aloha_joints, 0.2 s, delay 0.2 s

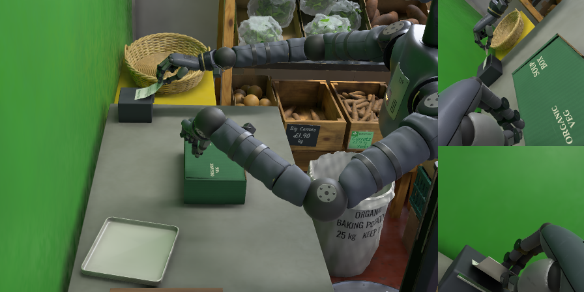R joints 56 49 -60 66 24 -9 46, 775 -372 129, 65 7 -76, 75 9 65, 0, tips 15 43 123, 23 54 125, 6 54 124, -9 40 59, -21 39 53. L joints 60 30 -49 79 89 -67 -50, 622 75 144, 17 -19 -97, -15 96 -22, 0, tips 15 -41 124, 24 -50 125, 6 -50 125, -10 -41 61, -21 -40 55. Torso joints 717. Base. Camera 545 1364 954, 1 -85 -52, -100 -5 5
[1.053, 0.517, -0.862, 1.374, 1.559, -1.161, -0.868, 0.00, 0.015, -0.041, 0.124, 0.024, -0.050, 0.125, 0.006, -0.050, 0.125, -0.010, -0.041, 0.061, -0.021, -0.040, 0.055, 0.982, 0.849, -1.052, 1.158, 0.424, -0.159, 0.799, 0.00, 0.015, 0.043, 0.123, 0.023, 0.054, 0.125, 0.006, 0.054, 0.124, -0.009, 0.040, 0.059, -0.021, 0.039, 0.053, 0.717, 0.000, 0.000, 0.000]

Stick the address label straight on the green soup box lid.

[1.052, 0.517, -0.863, 1.376, 1.558, -1.160, -0.866, 0.00, 0.015, -0.045, 0.123, 0.023, -0.048, 0.125, 0.006, -0.048, 0.124, -0.010, -0.040, 0.061, -0.021, -0.040, 0.055, 1.315, 0.970, -1.350, 1.438, 0.786, -0.534, 0.722, 0.00, 0.017, 0.051, 0.120, 0.022, 0.049, 0.122, 0.006, 0.050, 0.122, -0.010, 0.041, 0.056, -0.021, 0.040, 0.052, 0.717, 0.000, 0.000, 0.000]
